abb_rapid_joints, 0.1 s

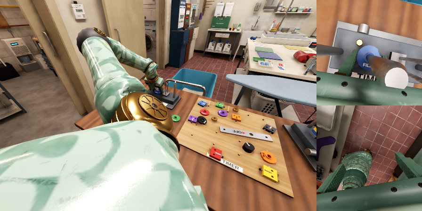R joints 115 60 -95 114 -118 116 -165, 444 -281 175, 0 0 -100, 0 -100 0, 110. L joints 65 126 -95 93 -89 38 10, 174 766 60, 26 35 -90, 79 -62 -1, 51. Torso joints 288. Base. Head 83 38. Camera 96 86 476, 9 78 -62, 99 -12 0
T_ROB_R: MoveAbsJ [115.1,60.0,-94.9,114.2,-118.1,116.3,-164.5], vmax, fine, tool0;
T_ROB_R: g_MoveTo 110.0;
T_ROB_L: MoveAbsJ [65.4,125.6,-94.9,92.7,-89.5,37.5,10.0], vmax, fine, tool0;
T_ROB_L: g_MoveTo 50.7;
Set_torso [288.5];
Set_base [0.0,0.0,0.0];
Set_head [83.2,38.4];

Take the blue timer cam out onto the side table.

T_ROB_R: MoveAbsJ [115.1,60.0,-94.9,114.3,-118.1,116.3,-164.5], vmax, fine, tool0;
T_ROB_L: MoveAbsJ [65.1,126.2,-94.1,92.9,-89.1,38.3,9.3], vmax, fine, tool0;
T_ROB_L: g_MoveTo 47.2;
Set_base [-0.1,0.0,0.0];
Set_head [83.1,38.4];
